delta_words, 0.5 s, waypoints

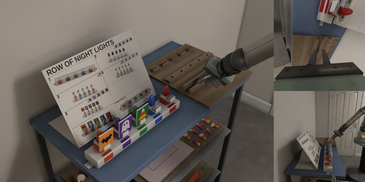R 268 726 1034, -38 74 55, -78 -58 24, 18. Base. Camera 1703, 0 61 80, 100 0 0

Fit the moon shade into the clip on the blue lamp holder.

R right 48 down 25 away 75 tipnear 7 cw 18 tipleft 10 B500500500
